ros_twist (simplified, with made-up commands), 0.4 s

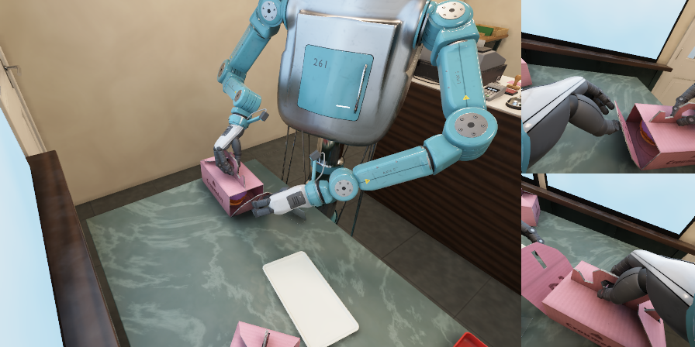R 369 -186 101, 19 37 -91, 89 -46 0, 0, tips 15 37 125, 21 53 125, 4 52 125. L 445 -39 99, -21 -78 -59, -96 27 0, 24, tips 15 -27 125, 21 -67 125, 4 -66 125. Base. Camera 991 259 641, -71 -40 -58, -51 86 3

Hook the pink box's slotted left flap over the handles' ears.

right_twist: {linear: {x: 0.000, y: 0.000, z: 0.000}, angular: {x: 0.00, y: 0.00, z: 0.00}}
right_gripper: {position: 0.000}
right_thumb: {thumb_x: 0.000, thumb_y: 0.000, thumb_z: 0.000}
right_index: {index_x: 0.000, index_y: 0.000, index_z: 0.000}
right_middle: {middle_x: 0.000, middle_y: 0.000, middle_z: 0.000}
left_twist: {linear: {x: -0.015, y: -0.031, z: 0.027}, angular: {x: -0.07, y: 0.02, z: -0.09}}
left_gripper: {position: 0.024}
left_thumb: {thumb_x: -0.001, thumb_y: 0.003, thumb_z: -0.003}
left_index: {index_x: 0.000, index_y: 0.000, index_z: 0.000}
left_middle: {middle_x: 0.000, middle_y: 0.000, middle_z: 0.000}
cmd_vel: {linear: {x: 0.000, y: 0.000}, angular: {z: 0.000}}
